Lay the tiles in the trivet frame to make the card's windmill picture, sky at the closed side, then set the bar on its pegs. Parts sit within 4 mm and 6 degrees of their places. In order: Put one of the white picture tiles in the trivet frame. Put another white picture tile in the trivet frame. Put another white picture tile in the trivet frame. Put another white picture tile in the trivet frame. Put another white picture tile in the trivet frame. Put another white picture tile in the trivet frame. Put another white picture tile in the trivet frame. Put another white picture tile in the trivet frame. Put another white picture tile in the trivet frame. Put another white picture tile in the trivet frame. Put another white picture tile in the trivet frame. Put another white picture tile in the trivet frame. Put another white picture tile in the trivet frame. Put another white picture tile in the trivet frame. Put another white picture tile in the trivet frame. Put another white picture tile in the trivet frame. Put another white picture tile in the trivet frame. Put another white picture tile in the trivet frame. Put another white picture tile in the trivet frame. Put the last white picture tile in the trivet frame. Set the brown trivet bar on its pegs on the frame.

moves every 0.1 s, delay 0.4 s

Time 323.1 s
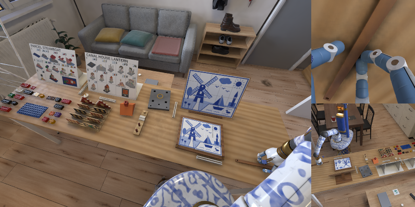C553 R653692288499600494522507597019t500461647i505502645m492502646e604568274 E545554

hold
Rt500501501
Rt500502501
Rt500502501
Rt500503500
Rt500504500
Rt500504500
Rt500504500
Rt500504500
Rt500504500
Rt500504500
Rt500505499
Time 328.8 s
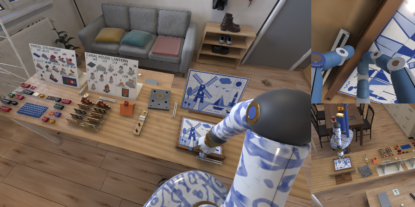C553 R567685305501600505525495597010t500477647i505504646m492505647e556545278 E545554

R500501500
R500502500
R500502500
hold
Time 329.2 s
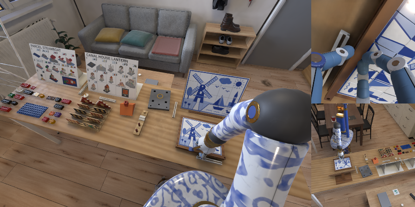C553 R567686305501600505525495597010t500477647i505504646m492505647e556546279 E545554

R500501500
R500501500
R500501500
hold
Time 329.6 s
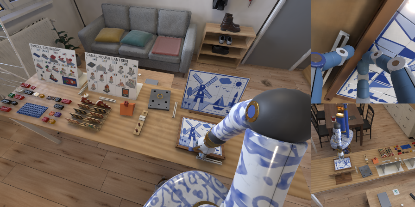C553 R567687305501600505525495597010t500477647i505504646m492505647e557546280 E545554

R500500500
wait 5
Rt500498499i499500500m501500500
Ri499500500m501500500
Rt500498499i500499500m501500500
Rt500497500i499500500m500500499
Rt500497500i499500499m500500499
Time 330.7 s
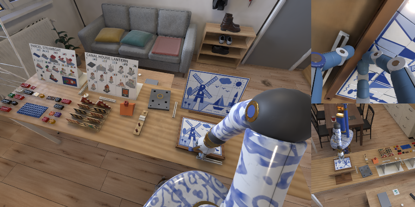C553 R567687305501600505525495597010t500477647i505504646m492505647e557547280 E545554

Rt500496500m501500500
Rt500496500m501500500
Rt500496500
Rt500496500i499500500
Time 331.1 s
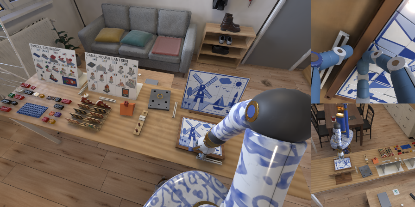C553 R567687305501600505525495597013t500473646i506504646m491505647e557547280 E545554

Rt500496500
Rt500496500
Rt500495500
Rt500510500i512506501m489507500
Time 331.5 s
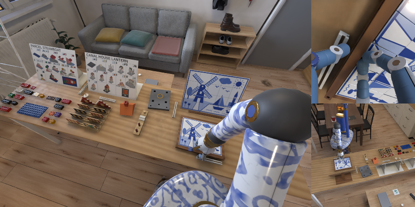C553 R567687305501600505525495597017t500468646i506504646m491504647e557547280 E545554

R500499501t500506500i520510500m482511500
R501497502t500499500i523512500m479512500
R501488502t500488500i521512500m481511500
R501477500499501500500t500484500i519511500m483510500
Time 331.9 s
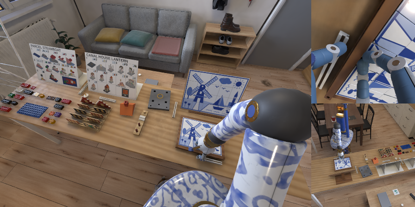C553 R567687305501600505525495597020t500463646i506505646m491504647e557547280 E545554

R505463497498504501500t500483500i517510500m483510500
R511453493498507501500t500483500i517510500m483510500
R525453484498513501500t500483500i516509500m484510500
R537460475497518501500t500483500i516509500m484509500
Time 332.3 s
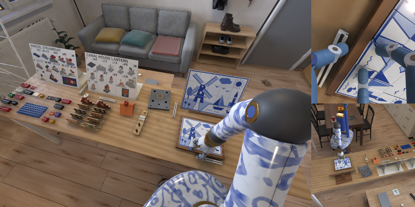C553 R568684305501600505525495597058t500462647i531518647m469518647e554543276 E545554

R547472470496520501500t500485500i516509500m484509500
R550482467496520501500t500485500i516509499m484509499
R547489469497519501500t500489500i512507499m488507499
R541493473498516500500
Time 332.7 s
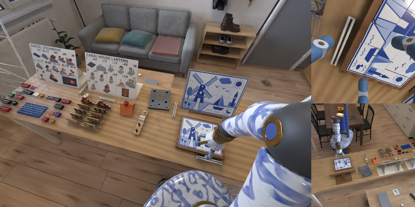C553 R573667302500600503536497593098t500442647i549529647m451529647e551536263 E545554

R531496480498512500500t500495500m498501500
R522498486498508500500
R511499493499504500500
R504499497
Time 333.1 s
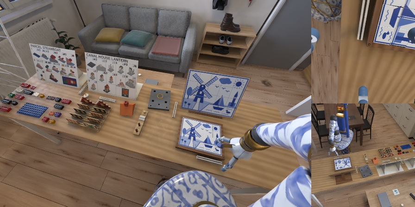C553 R592658289498600499560502580142t500423647i569540646m431540647e556532254 E545554

hold
hold
hold
hold
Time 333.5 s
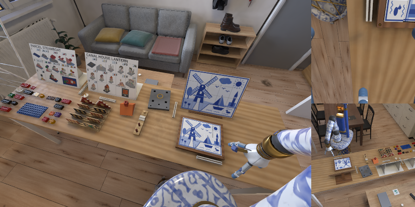C553 R602657283497600498570503571142t500417647i571541646m429541647e560533254 E545554

hold
hold
hold
hold
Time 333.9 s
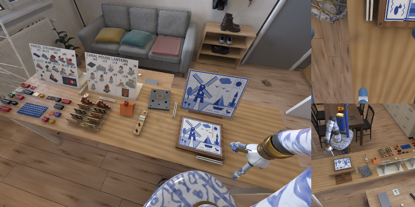C553 R602657282497600498570503571142t500417647i571541646m429541647e560533253 E545554

hold
hold
hold
hold
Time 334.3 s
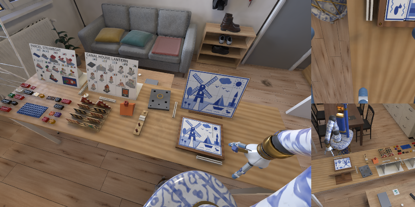C553 R602657282497600498570503571142t500417647i571541646m429541647e560533253 E545554

done
